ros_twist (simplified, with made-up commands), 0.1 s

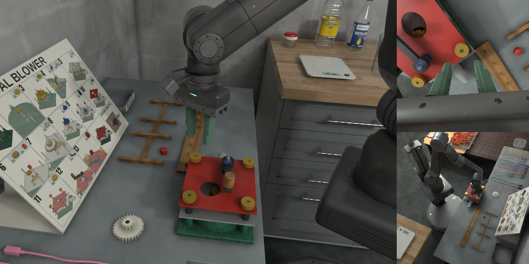R 438 210 148, 0 0 -100, 100 -8 0, 34. Base. Camera 145 662 514, 46 -70 -55, -82 -57 3

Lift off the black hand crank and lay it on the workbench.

twist: {linear: {x: -0.196, y: 0.061, z: -0.002}, angular: {x: -0.03, y: -0.02, z: 1.25}}
gripper: {position: 0.034}
cmd_vel: {linear: {x: 0.000, y: 0.000}, angular: {z: 0.00}}
